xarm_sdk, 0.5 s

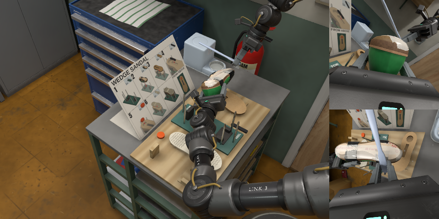R 530 -268 294, 28 39 -88, 28 -91 -31, 17. L 553 -124 242, 24 -97 -6, -85 -24 47, 73. Base. Camera 251 726 1096, 36 -56 -74, -85 -53 0
right.set_servo_cartesian([530.2, -268.2, 294.2, -160.5, -21.4, 9.5])
right.set_gripper_position(131)
left.set_servo_cartesian([553.4, -124.3, 242.3, 97.5, -61.7, 7.6])
left.set_gripper_position(567)
base.move(0.0, 0.0, 0.0)

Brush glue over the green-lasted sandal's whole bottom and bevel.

right.set_servo_cartesian([555.2, -305.9, 247.0, -138.1, -10.6, 7.7])
right.set_gripper_position(1)
left.set_servo_cartesian([553.3, -124.7, 243.4, 96.4, -61.7, 8.5])
left.set_gripper_position(503)
